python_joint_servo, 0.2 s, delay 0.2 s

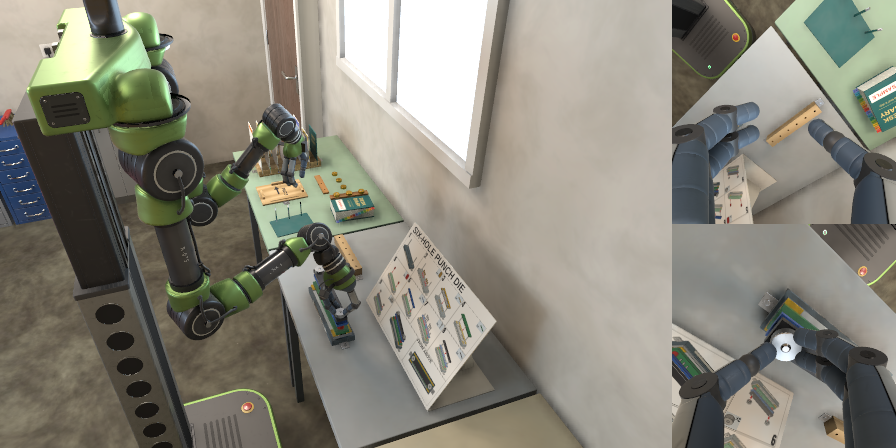R joints -22 -7 108 -37 -86 -113, 444 -145 934, 1 0 -100, -68 73 0, 15, tips 0 -15 143, 12 17 146, -12 17 146. L joints 1 2 134 -27 -103 -151, 445 278 1123, -1 0 -100, 72 70 0, 44, tips 0 31 145, 12 -30 147, -12 -30 146. Torso joints 758. Base. Camera 131 -1116 1935, 25 78 -57, 95 -32 -2
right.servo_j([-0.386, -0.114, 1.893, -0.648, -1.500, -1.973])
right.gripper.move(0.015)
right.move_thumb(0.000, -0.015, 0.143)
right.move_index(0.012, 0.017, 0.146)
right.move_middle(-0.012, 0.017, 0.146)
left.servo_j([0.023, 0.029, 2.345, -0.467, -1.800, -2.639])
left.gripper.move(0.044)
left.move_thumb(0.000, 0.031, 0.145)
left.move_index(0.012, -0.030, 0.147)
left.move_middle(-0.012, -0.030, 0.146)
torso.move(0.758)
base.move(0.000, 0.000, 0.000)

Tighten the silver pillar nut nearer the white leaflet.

right.servo_j([-0.395, -0.059, 1.830, -0.701, -1.681, -1.753])
right.gripper.move(0.000)
right.move_thumb(0.000, 0.006, 0.133)
right.move_index(0.012, -0.001, 0.139)
right.move_middle(-0.012, -0.002, 0.138)
left.servo_j([0.022, 0.032, 2.342, -0.468, -1.801, -2.639])
left.move_thumb(0.000, 0.032, 0.145)
left.move_middle(-0.012, -0.029, 0.146)
